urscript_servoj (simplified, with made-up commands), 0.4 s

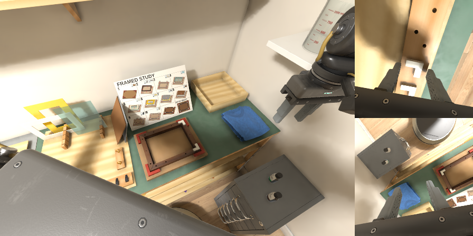R joints 132 24 -114 117 -68 32 157, 450 -170 461, 0 0 -100, -42 91 0, 50. L joints 26 93 -125 111 9 -17 -145, 22 574 44, 0 0 -100, -76 -65 0, 52. Torso joints 839. Base. Head 20 52. Camera 121 26 768, 58 21 -79, 34 -94 0
right: servoj([2.3082, 0.4169, -1.9864, 2.0464, -1.1791, 0.5552, 2.7369])
right: rq_move(138)
left: servoj([0.4524, 1.6300, -2.1812, 1.9337, 0.1627, -0.3027, -2.5222])
left: rq_move(135)
set_torso([0.839])
set_base([0.000, 0.000, 0.0000])
set_head([0.3476, 0.9075])

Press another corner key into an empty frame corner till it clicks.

left: servoj([0.4422, 1.5940, -2.1883, 1.9012, 0.1821, -0.3030, -2.5067])
set_base([0.000, 0.000, -0.0004])
set_head([0.3465, 0.9074])
